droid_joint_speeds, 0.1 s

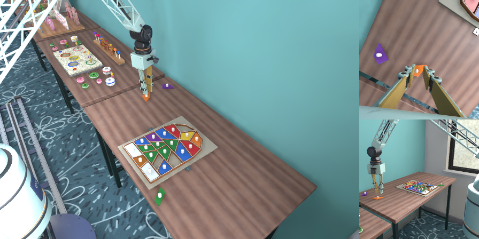R joints -18 50 94 -1 36 87, 827 254 69, -1 -1 -100, -93 -37 1, 30. Torso joints 154. Base. Camera 278 -800 863, 45 60 -66, 80 -60 0

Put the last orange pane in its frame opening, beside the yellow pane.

[-0.06, 0.03, -0.03, -0.02, 0.00, 0.08, 0.83, 0.000, 0.000, 0.000, 0.00]
